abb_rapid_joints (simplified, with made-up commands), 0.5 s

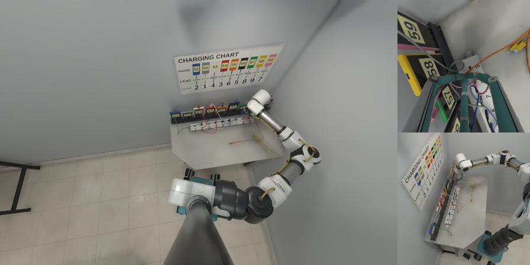R joints 68 48 -76 103 62 -86 -94, 638 -265 84, 21 -7 -97, -83 52 -22, 0, tips 0 -3 200, 5 5 201, -2 4 200. Torso joints 429. Base. Camera 38 2 1078, 35 8 -93, 20 -98 -1
MoveAbsJ [67.5,47.9,-76.2,103.0,61.8,-86.2,-94.4], v10, fine, tool0;
g_MoveTo 0.0;
Set_thumb [0.0,-3.5,200.2];
Set_index [5.2,4.6,200.5];
Set_middle [-2.5,4.0,200.1];
Set_torso [428.6];
Set_base [0.0,0.0,0.0];

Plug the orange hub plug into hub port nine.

g_MoveTo 23.6;
Set_thumb [0.0,14.7,192.4];
Set_index [-16.5,-9.4,189.6];
Set_middle [17.6,-10.0,190.0];
Set_base [-0.1,0.0,0.0];
